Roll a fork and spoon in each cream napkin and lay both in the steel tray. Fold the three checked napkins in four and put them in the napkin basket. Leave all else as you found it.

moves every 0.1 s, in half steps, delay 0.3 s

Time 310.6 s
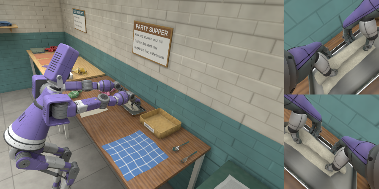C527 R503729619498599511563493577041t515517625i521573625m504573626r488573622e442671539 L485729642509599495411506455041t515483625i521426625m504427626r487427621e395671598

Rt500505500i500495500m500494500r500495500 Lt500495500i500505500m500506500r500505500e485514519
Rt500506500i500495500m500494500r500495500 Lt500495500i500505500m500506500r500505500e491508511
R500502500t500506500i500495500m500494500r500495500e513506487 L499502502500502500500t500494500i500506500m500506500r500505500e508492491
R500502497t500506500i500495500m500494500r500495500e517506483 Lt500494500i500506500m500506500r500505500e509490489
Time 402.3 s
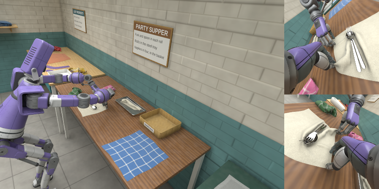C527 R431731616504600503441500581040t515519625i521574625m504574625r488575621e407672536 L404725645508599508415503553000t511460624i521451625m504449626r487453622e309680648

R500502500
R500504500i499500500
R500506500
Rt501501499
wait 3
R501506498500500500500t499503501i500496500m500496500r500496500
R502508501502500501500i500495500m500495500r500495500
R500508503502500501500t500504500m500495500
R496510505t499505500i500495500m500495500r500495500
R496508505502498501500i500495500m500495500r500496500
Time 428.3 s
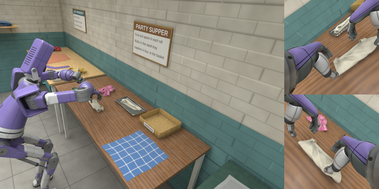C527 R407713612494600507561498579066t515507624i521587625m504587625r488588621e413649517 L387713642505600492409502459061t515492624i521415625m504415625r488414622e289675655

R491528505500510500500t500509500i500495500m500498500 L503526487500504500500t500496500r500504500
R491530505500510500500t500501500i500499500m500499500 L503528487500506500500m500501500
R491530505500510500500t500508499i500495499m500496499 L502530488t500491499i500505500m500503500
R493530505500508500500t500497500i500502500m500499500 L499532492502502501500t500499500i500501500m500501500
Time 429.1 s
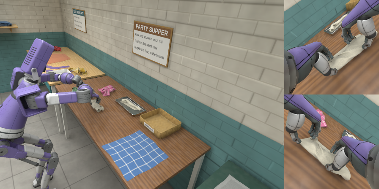C527 R404724614495600507570499571050t515516624i521579625m504580625r488581621e413655524 L387723638505600493407502463041t515481624i521425625m504424625r488423622e290680654

R500518500 L500518500
R500512500 L500514500
R500508500
hold
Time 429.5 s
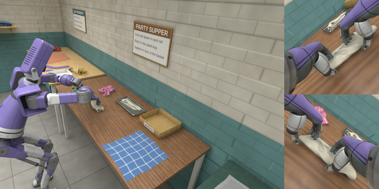C527 R404729614495600507570499571053t515513624i521581625m504581625r488581621e413658525 L387729637505600492407502464044t515483624i521424625m504424625r488423622e289683653

hold
hold
R500500500501500498500t500505500i500495500m500495500r500495500 L500500500501500498500t500495500i500505500m500505500r500505500
hold
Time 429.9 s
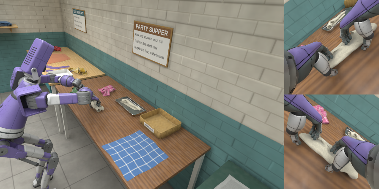C527 R404730614495600507570499571053t515513624i521581625m504581625r488581621e412659525 L387730637505600492407502464044t515483624i521424625m504424625r488423622e289683653

R498500499503500497500t500505500i500495500m500495500r500495500 L499500502500498497500t500495500i500505500m500505500r500505500
R498500499503500497500t500504500i500495500m500495500r500495500 L499500502501498496500t500496500i500505500m500505500r500505500
R500500500503500497500t500504500i500495500m500495500r500495500 Lt500496500i500505500m500505500r500505500
Rt500504500i500495500m500495500r500495500 L500502500503500497500t500496500i500505500m500505500r500505500
R500500500503500497500t500504500i500495500m500495500r500495500 Lt500495500i500505500m500505500r500505500e497496503
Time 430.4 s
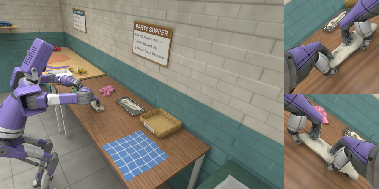C527 R404730614496600509570496571042t515518624i521575625m504575625r488576621e413659524 L387730637506600493407503463034t515478625i521429625m504429625r488428622e288684653

Rt500504500i500495500m500495500r500495500 L500500500500500497500t500495500i500505500m500505500r500505500
R498500499501500498500t500504500i500495500m500495500r500495500 L502498501500500497500t500495500i500506500m500505500r500505500
R500498500501500498500t500504500i500495500m500495500r500495500 Lt500495500i500506500m500505500r500505500
R500500500t500505500i500495500m500495500r500495500 L502502501501500498500t500495500i500506500m500505500r500505500
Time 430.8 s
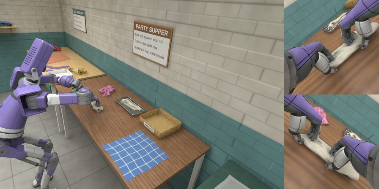C527 R404730614498599510570494571031t515523624i521569625m504569625r488569621e413660524 L388730637508599494407506463022t515473625i521436626m504436625r488435622e288683653

Rt500505500i500495500m500495500r500495500 Lt500495500i500506500m500505500r500505500
R500502500t500505500i500495500m500494500r500495500 L502502501t500494500i500507500m500505500r500505500
Rt499505500i500495500m500494500r500495500 L502502501t500494500i500507500m500505500r500505500
Rt499505500i500495500m500494500r500495500 Lt500494500i500508499m500506500r500505500
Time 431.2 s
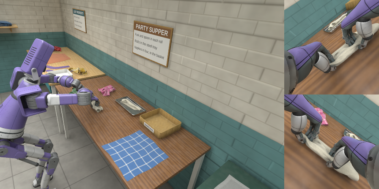C527 R404730614499599511570493571020t516528625i521562625m504562626r488563622e413660524 L388730638510599495407507463010t515467625i521443626m504442625r488441622e288684653

Rt499506500i500495500m500494500r500494500 Lt500493499i500508498m500506500r500505500
Rt499507499i500494500m500493499r500493499 Lt499493499m500506499r500505500
Rt499508499i500494500m500493499r500493499 Lt500491497m500502498r500505500
Rt499504499i500494499m500493499r500492499 Lt500485495i499509497m501503498
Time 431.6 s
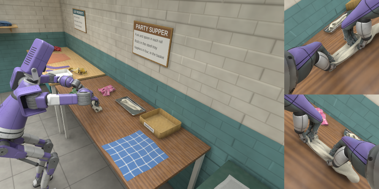C527 R404730614499599511570493571010t516531625i521556626m504556626r488559622e413660524 L388730638510599495407508463000t516464626i521448626m504448626r488448622e288683653

Rt499507498i500496499m500498499r500491499 Lt501480493i499512495m501504497
Rt500513496i499493497m501497498
Rt500515496r501496498 Li498512495
Rt500516496i499493498m500497499r501495498
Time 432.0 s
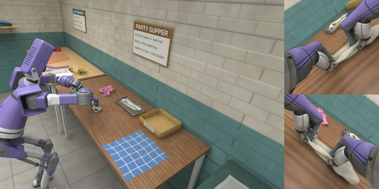C527 R404731614499599511570493571004t516532626i521551626m504549626r487553623e413660524 L388730638510599495407508463000t515462625i522448626m504450625r488453622e288684653

Rt500516496
Rt500517495i499491497m500497499
Rt500518494i499489496m500496498r502494497
R500496500t500518494 L498504499
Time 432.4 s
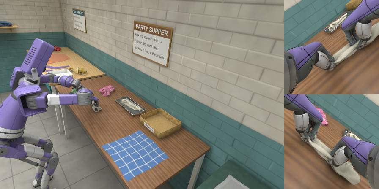C527 R404731614499599511570493571000t516535625i521552626m504548625r486552623e413660524 L388730638510599495407508463000t516461625i522447626m504450625r488453622e288683653

R500490500 L498498499
R500486500t500518494r501496498 L498494499
R500482500501500498500 L500488500
R500480500 L500484500501502498500
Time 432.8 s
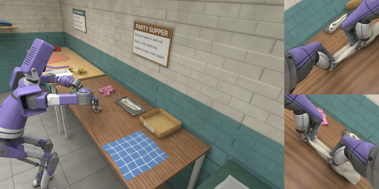C527 R404730614499599511570493571000t517536625i521552626m503547625r487550622e413660524 L388729638510599495407508463000t516461625i522447626m504450625r488453622e288683653

R500478500503500500500 L500480500
R500478500e501482496 L500480500
R500478500 L500480500
R500478500 L500482500501500498500
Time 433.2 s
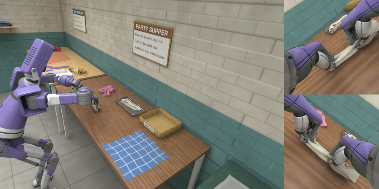C527 R404726614500599512570491571000t517537625i521552626m503547625r488548621e413658523 L388727638511599495407508464000t516461625i522447626m504450625r488453622e288682654

R500480500501500498500 L500482500
R500482500 L500484500
R500484500 L500486500
R500488500 L500490500500500497500
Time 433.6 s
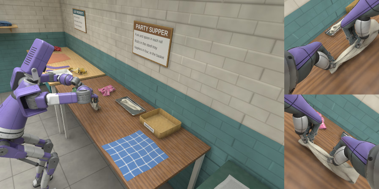C527 R404722614500599513570491571000t517537625i521552626m503547625r488548621e413655522 L388723637511599495407509464000t516461625i522447626m504450625r488453622e288681654

R500492500 L500492500
L498498499500500500500t501486495i498511496m500503499
Lt500490497i499509497m500502500
hold
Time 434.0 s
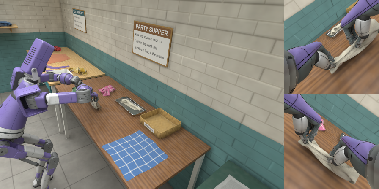C527 R404719614501599513570490571000t517537625i521552626m503547625r488548621e413654522 L388720638513599496407510464000t516461625i522447626m504450625r488453622e287680654

L500500500
hold
hold
R503490503 L502492501500498500500
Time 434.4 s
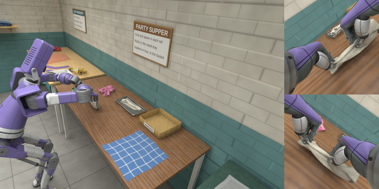C527 R404719614501599513570490571000t517537625i521551626m503547625r488548621e413653522 L388720637512599496407510464000t516462625i522448626m504450626r488453622e287680654

R506480505502496501500 L503482503500496500500
R511472509500492500500 L505472504500492500500
R515470513500490500500 L508470506500490500500
R522472518500488500500e498482499 L512474510500488500500
R526478522502488501500e497484503 L517478514500488500500
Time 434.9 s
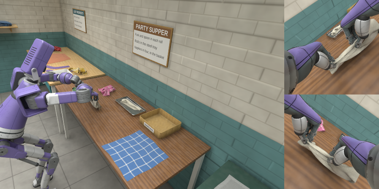C527 R405716615500599514569490572000t517537625i521551626m503547625r488548621e413652521 L388717638512599496408510462000t516462625i522448626m504450626r488453622e288679654

R528484523500488500500 L519486515500488500500
R529490521500490500500i499489496 L520490516500490500500
R524494517501492498500 L518494512500492500500e517492498
R515498513 L512498510
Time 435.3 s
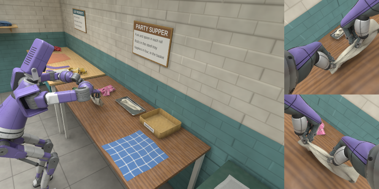C527 R409711619499599513563490577000t517537625i521551626m503547625r488548621e413649522 L391712640513599497412510454000t516462625i522448626m504450626r488453622e292677654

R506498508 L506500505
hold
Rt500517494 Lt500488496
hold
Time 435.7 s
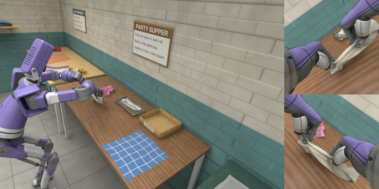C527 R414710622499599514559489580000t517537625i522551626m503547625r488548621e412649523 L394711643513599497414509450000t516462625i522448626m504450626r488453622e295676654

L500500500500498500500
B501499500
B504495500
B508490500
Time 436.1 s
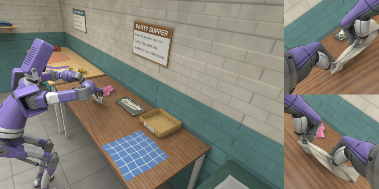C527 R414710622499599514559489580000t517537625i522551626m503547625r488548621e412649523 L394711643513599497414510450000t516462625i522448626m504450626r488453622e295676654

B513484499
R504500498500498503500 B518478499
B521473499
B524469499
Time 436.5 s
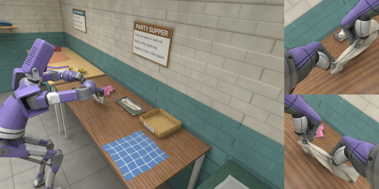C527 R418710621499599514559489580000t517537625i522551626m503547625r488548621e417649522 L399711642513599497414510450000t516462625i522448626m504450626r488453622e300676653

R500500500500500500500 B527466499
B528465499
B530463499
Lt500489497 B530463499
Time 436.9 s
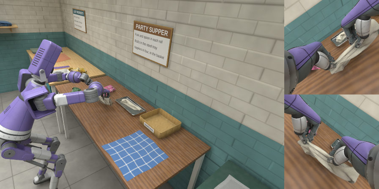C527 R434710617498599514559490580000t517537625i522551626m503547625r488548621e433649517 L415711638513599497414510450000t516462625i522448626m504450626r488453622e316676649

B529463499
B527465499
B525469499
B522473499
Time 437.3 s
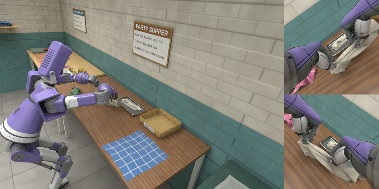C527 R454710612498599514559490580000t517537625i522551626m503547625r488548621e452649513 L435711633513599497414509450000t516462626i522448626m504450626r488453622e336676645

B518477499
B514482499
B510488499
B505494500
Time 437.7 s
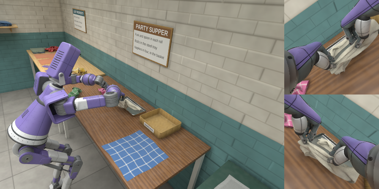C527 R469710609498599514559490580000t517537625i522551626m503547625r488548621e467649509 L450711629512599497414509451000t516462626i522448626m504450626r488453622e351676641

hold
hold
hold
hold
